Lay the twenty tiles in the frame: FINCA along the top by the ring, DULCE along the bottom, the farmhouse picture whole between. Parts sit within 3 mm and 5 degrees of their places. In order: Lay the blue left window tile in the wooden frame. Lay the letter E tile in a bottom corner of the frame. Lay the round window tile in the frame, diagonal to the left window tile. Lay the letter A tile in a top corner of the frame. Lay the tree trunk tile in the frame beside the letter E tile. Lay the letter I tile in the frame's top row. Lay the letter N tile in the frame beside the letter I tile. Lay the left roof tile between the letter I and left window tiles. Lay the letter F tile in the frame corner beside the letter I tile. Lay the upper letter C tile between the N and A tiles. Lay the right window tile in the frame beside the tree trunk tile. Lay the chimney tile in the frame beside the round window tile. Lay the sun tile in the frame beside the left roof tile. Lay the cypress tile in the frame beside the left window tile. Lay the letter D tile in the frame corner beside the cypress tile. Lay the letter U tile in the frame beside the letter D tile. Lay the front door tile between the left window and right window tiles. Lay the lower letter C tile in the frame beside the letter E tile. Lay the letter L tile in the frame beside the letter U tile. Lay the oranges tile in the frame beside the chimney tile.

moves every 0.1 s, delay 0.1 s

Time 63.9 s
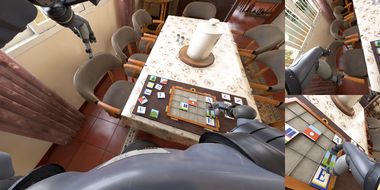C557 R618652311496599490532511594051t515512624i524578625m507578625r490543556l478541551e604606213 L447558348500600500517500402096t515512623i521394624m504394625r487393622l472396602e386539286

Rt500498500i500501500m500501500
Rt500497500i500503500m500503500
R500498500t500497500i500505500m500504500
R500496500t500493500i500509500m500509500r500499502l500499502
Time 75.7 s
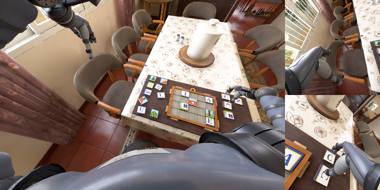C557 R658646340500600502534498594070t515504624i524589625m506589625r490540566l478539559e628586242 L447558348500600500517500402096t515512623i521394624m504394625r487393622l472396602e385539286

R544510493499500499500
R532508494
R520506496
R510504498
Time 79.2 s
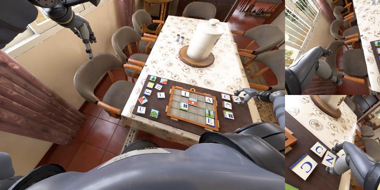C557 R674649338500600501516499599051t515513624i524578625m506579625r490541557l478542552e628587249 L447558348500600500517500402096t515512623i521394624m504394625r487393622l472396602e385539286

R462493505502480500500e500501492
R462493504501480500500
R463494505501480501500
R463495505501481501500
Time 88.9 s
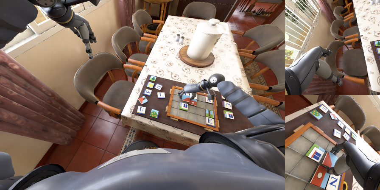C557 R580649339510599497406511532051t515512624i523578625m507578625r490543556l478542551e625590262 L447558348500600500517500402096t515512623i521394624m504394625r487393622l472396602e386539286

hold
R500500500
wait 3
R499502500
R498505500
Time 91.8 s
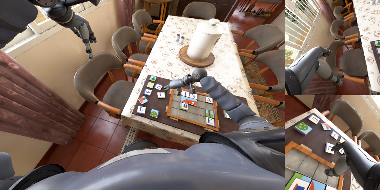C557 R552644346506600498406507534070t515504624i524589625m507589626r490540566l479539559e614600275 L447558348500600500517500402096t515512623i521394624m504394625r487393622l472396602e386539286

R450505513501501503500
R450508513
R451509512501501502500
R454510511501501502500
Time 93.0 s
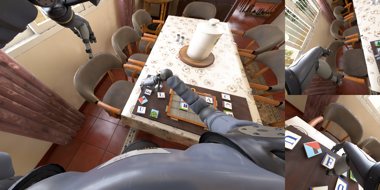C557 R511652357500600499407501537070t515504624i524589625m507589626r490540566l479539559e584613291 L447558348500600500517500402096t515512623i521394624m504394625r487393622l472396602e386539286

hold
R501504500t500505500i500495500m500495500
R501508501
R500509500t500505500i500495500m500495500
R500507500t500504500i500495500m500495500
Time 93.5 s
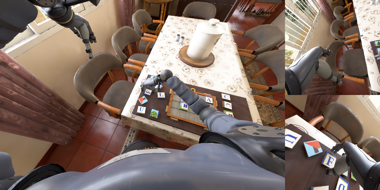C557 R511654357500600499407501537063t515507624i524585625m507585626r490540566l479539559e584613291 L447558348500600500517500402096t515512623i521394624m504394625r487393622l472396602e386539286

Rt500504500i500495500m500495500
Rt500504500i500495500m500495500
R500500500t500504500i500495500m500494499
Rt500499500i500495500m500498500
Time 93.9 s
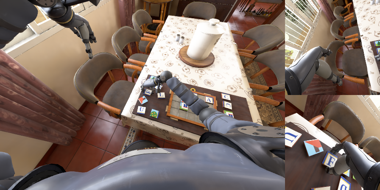C557 R511655357500600500407500537054t515512624i524580625m507580626r490540566l479539559e584614290 L447558348500600500517500402096t515512623i521394624m504394625r487393622l472396602e386539286

Rt500503500i500499500m500498499
Rt500509499i500498500m500497499r500500498l500501498
Rt501512499r500500497l501500497
Rt501512499i500496499m500495499
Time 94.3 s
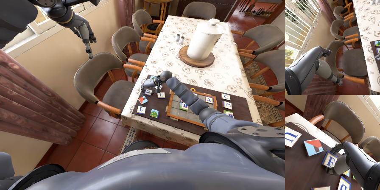C557 R511655357500600500407501537052t515511624i524578625m507578625r490540566l479539559e584614290 L447558348500600500517500402096t515512623i521394624m504394625r487393622l472396602e386539286

Ri499495499r500500497l501501497
Rm499494499r500500497l500500498
Rl500500498
Rr500500497l500500498
R500499500
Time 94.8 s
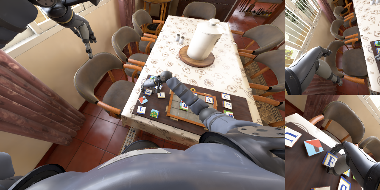C557 R511655357500600500407500537051t515513624i523579625m506579625r490540561l479540555e584614290 L447558348500600500517500402096t515512623i521394624m504394625r487393622l472396602e386539286

R500494500r500501497l500501498
R501489500501501500500
R505488500501505501500
R510490500500509501500t500510499i500495500r499501498l500501499
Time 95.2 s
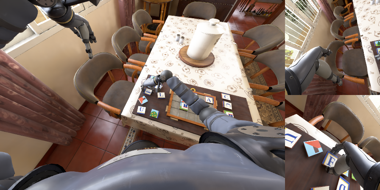C557 R511654357500600500407500537051t515513624i523579625m506579625r490540558l479540553e585613290 L447558348500600500517500402096t515512623i521394624m504394625r487393622l472396602e386539286

R516491500500514501500
R521492500500517500500e511504484
R524492499500518500500r500502499l500501499
R525492499501519501500
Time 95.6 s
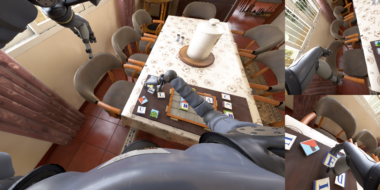C557 R517650357499600500414499551051t515513624i523579625m506579625r490541556l478541551e589614286 L447558348500600500517500402096t515512623i521394624m504394625r487393622l472396602e386539286

R527493500501519501500
R527494500500518500500
R527495500500518500500
R527496500501518500500
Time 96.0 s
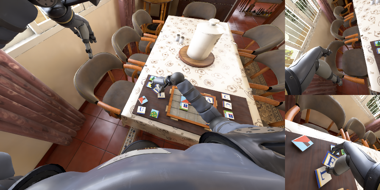C557 R529646357498600501434498575051t515513624i523579625m506579625r490543556l478542551e594615278 L447558348500600500517500402096t515512623i521394624m504394625r487393622l472396602e386539286

R527497500501519500500
R527497500500519500500
R527498500500518500500
R527500500501518500500
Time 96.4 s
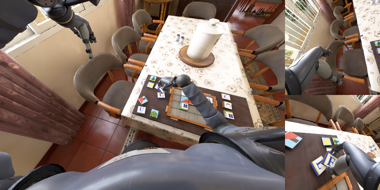C557 R541645357498600503457497590051t515513624i523579625m506579625r490543556l478542551e598616271 L447558348500600500517500402096t515512623i521394624m504394625r487393622l472396602e386539286

R526501500501518500500
R526502499501519500500
R526502500501519499500
R527503500500518499500
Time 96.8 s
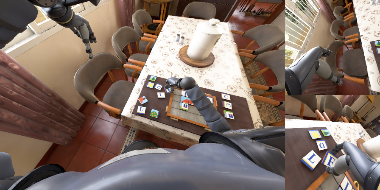C557 R552645357499600505483495598051t515513624i523579625m506579625r490543556l478542551e598617265 L447558348500600500517500402096t515512623i521394624m504394625r487393622l472396602e386539286

R527503500500518500500
R526504500501518500500
R524505500501519499500
R521506499500518499500
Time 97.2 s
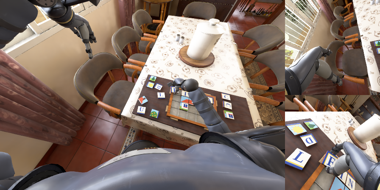C557 R563646357500600506510494599051t515513624i523579625m506579625r490543556l478542551e596619260 L447558348500600500517500402096t515512623i521394624m504394625r487393622l472396602e386539286

R515504500500514499500
R510503500501510500500
R505503500501505500500t499510499m501495499
R502503500
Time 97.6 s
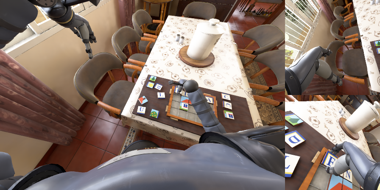C557 R571648357502600506531494595051t515513624i523579625m506579625r490543556l478542551e593622258 L447558348500600500517500402096t515512623i521394624m504394625r487393622l472396602e386539286

R500502500
hold
hold
hold
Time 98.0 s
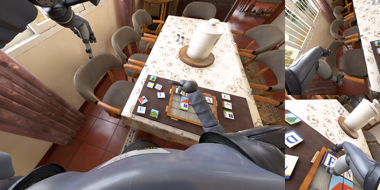C557 R571650357502600506532493594051t514513624i524578625m507579625r490543556l478542551e592622258 L447558348500600500517500402096t515512623i521394624m504394625r487393622l472396602e386539286

R499503501500501500500
R499506501
R499506501
R500504500t501510499
R500502500
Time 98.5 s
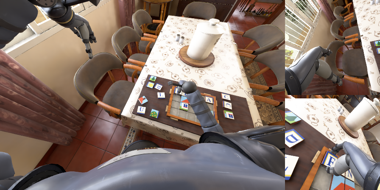C557 R571651358502600506533493594051t514513624i524578625m507579625r490543556l478542551e591622258 L447558348500600500517500402096t515512623i521394624m504394625r487393622l472396602e386539286

hold
hold
R500501500t501508500i500496500m500496500
Rt500503500i500499500m500499500
R500501499t500499500i500501500m500501500
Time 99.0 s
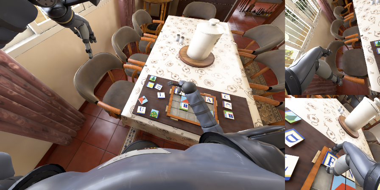C557 R571652358502600506533493594051t514513624i524579626m507579625r490543556l478542551e591623258 L447558348500600500517500402096t515512623i521394624m504394625r487393622l472396602e386539286

Rt500498500i500502500m500502500
R500499500t500497500i500504500m500503500
R500497500t500496500i500505500m500505500
R500492500t500493500i500509500m500509500r500498504l500498504
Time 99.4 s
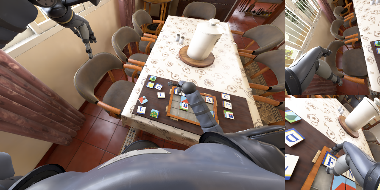C557 R571652358502600506533493594055t514510624i524581626m507581625r490543556l478542551e591623258 L447558348500600500517500402096t515512623i521394624m504394625r487393622l472396602e386539286

R501488500t501495500r500499504l500499503
R508487499m499505500r500498507l501498506
R518489498499500500500r500500504l500500503
R531492497r500500504l500500503
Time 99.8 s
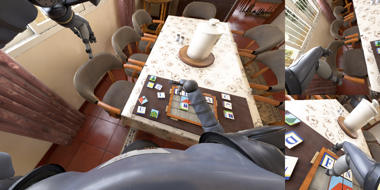C557 R572648357502600506533493594070t515505624i524589626m507589625r490542560l478541554e592622258 L447558348500600500517500402096t515512623i521394624m504394625r487393622l472396602e386539286

R540493496499500500500r500500502l500500502
R547493494r500500502
R550494494499500500500
R552496494r500499501l501500501
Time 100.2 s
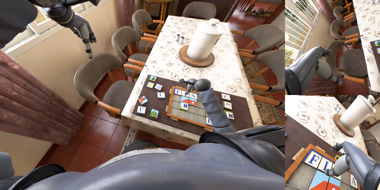C557 R588645356502600505533495594070t515504624i524589626m506589625r490541564l478540558e601617254 L447558348500600500517500402096t515512623i521394624m504394625r487393622l472396602e385539286

R552497494499499500500r500499501
R552498494
R552500494499500501500r500500501l500499501
R551502494
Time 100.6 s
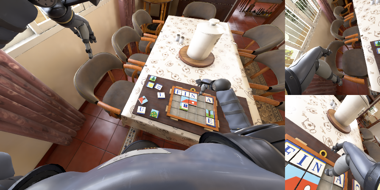C557 R610644353501600503532496595070t515504624i524589626m506589625r490540565l479540559e611610249 L447558348500600500517500402096t515512623i521394624m504394625r487393622l472396602e385539286

R551503494499500500500
R551505494
R552506494
R552508494499500500500
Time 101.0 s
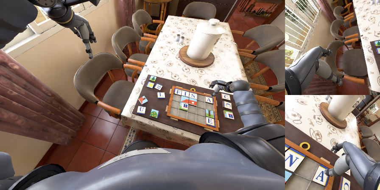C557 R632645350500600502532498595070t515504624i524589626m506589625r490540566l478539560e617604247 L447558348500600500517500402096t515512623i521394624m504394625r487393622l472396602e386539286

R551509494
R547509494499500500500
R541509495
R530508497
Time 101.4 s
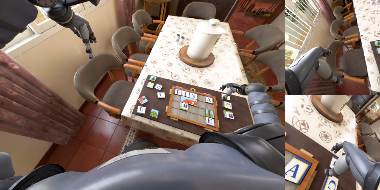C557 R653649347500600501532500595070t515504624i524589626m506589625r490540566l478539560e621598249 L447558348500600500517500402096t515512623i521394624m504394625r487393622l472396602e385539286

R519506498
R509504499
R503502499
hold
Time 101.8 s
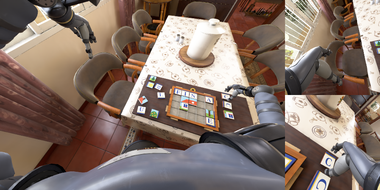C557 R663651346500600501532500595070t515504624i524589626m506589625r490540566l478539560e622597252 L447558348500600500517500402096t515512623i521394624m504394625r487393622l472396602e385539286

R499500500499500500500
R499500500
R500500500
Rt500504500i500497500m500496500
